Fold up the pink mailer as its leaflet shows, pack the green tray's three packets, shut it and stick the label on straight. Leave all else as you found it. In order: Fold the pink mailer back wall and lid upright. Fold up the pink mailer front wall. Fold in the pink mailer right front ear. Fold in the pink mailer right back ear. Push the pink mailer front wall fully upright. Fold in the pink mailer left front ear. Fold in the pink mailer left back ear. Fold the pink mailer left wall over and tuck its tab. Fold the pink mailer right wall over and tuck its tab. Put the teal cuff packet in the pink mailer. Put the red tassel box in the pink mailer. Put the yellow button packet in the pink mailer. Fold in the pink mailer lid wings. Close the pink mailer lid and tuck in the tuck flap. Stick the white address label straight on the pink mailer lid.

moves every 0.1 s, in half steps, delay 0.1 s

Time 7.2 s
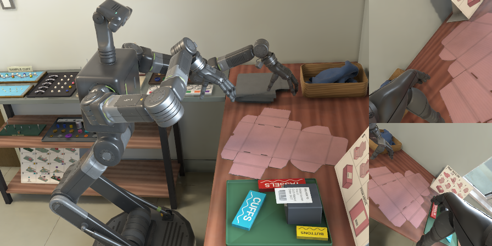C531 R510696611500600500598500483096t515488623i521606624m504606625r487607622l472604602e466661539 L588741692498600510409494541096t515512623i521394624m504394625r488393622l472396602e496716714

L501536472512512505500e507496464
L499522480509508502500e507496474
L498510487504504501500e503498484
L498504496502502501500
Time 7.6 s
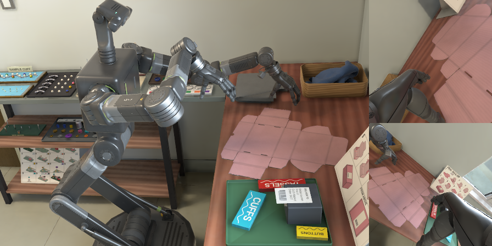C531 R510696611500600500598500483096t515488623i521606624m504606625r487607622l472604602e466661539 L589749686495598518413487548096t515512623i521394624m504394625r488393622l472396602e497715706

hold
hold
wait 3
L496496499
L494494500
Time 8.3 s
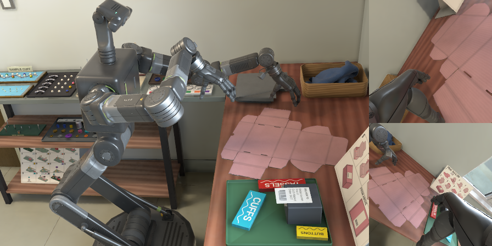C531 R510696611500600500598500483096t515488623i521606624m504606625r487607622l472604602e466661539 L589750686495598519414486548096t515512623i521394624m504394625r488393622l472396602e497715706

hold
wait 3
Lr500502500
Li501500500m501500500r500520501l501508504
Li502500500r501552487l503537506
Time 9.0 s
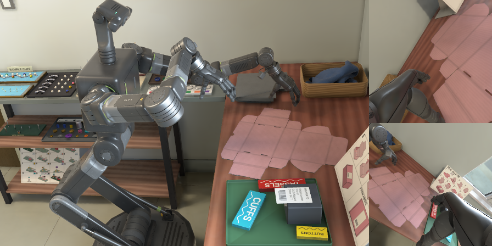C531 R510696611500600500598500483096t515488623i521606624m504606625r487607622l472604602e466661539 L588750686495598519414486548096t515512623i521394624m504394625r488394622l472396602e497715706

Li502500500m502500500r502562457l507561486
Lr502540448l506552460
Lr502513462l504525456
Lr501501488l500503475
